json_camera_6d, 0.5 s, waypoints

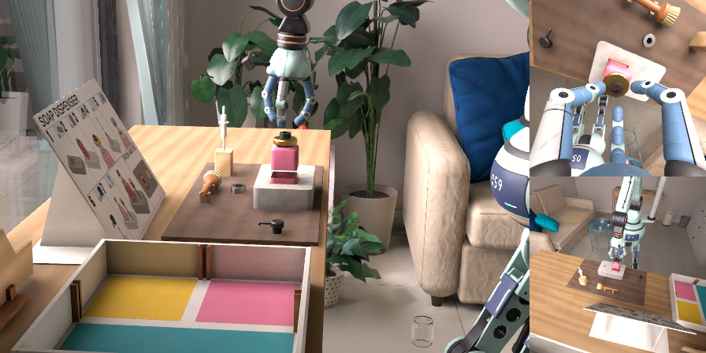R 43 -122 1710, -8 96 28, 24 -26 94, 43, tips 0 -28 147, 26 15 146, -26 15 147. Base. Camera 537, 1 -96 -27
{"arm": {"position": [0.043, -0.122, 1.710], "rotation": [-0.968, -0.141, 0.208, 0.239, -0.258, 0.936], "gripper": 0.043, "thumb": [0.000, -0.028, 0.147], "index": [0.026, 0.015, 0.146], "middle": [-0.026, 0.015, 0.147]}, "base": [0.000, 0.000, 0.000]}

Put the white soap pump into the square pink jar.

{"arm": {"position": [-0.005, -0.172, 1.775], "rotation": [-0.941, -0.272, -0.200, -0.082, -0.388, 0.918], "gripper": 0.026, "thumb": [0.000, -0.022, 0.146], "index": [0.018, 0.010, 0.146], "middle": [-0.018, 0.010, 0.146]}, "base": [0.000, 0.000, 0.000]}
